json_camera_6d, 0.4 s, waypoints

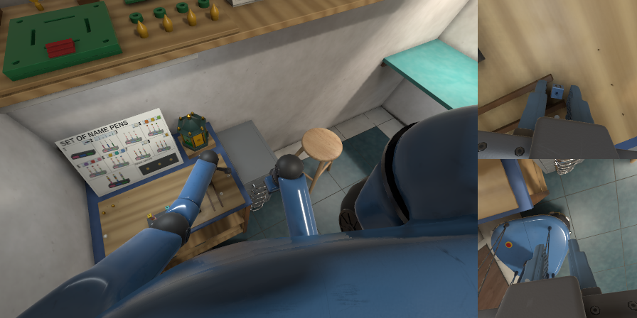R 134 116 773, -3 42 91, 94 -30 18, 28. L -155 104 972, -18 46 87, 18 -85 49, 28. Base. Camera 927, 0 -50 -87
{"right": {"position": [0.134, 0.116, 0.773], "rotation": [-0.350, -0.856, 0.380, 0.936, -0.305, 0.176], "gripper": 0.028}, "left": {"position": [-0.155, 0.104, 0.972], "rotation": [-0.968, -0.242, -0.066, 0.179, -0.853, 0.490], "gripper": 0.028}, "base": [0.000, 0.000, 0.000]}

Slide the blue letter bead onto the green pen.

{"right": {"position": [0.134, 0.116, 0.773], "rotation": [-0.350, -0.856, 0.380, 0.936, -0.305, 0.176], "gripper": 0.028}, "left": {"position": [-0.155, 0.105, 0.974], "rotation": [-0.968, -0.242, -0.066, 0.179, -0.853, 0.490], "gripper": 0.011}, "base": [0.000, 0.000, 0.000]}
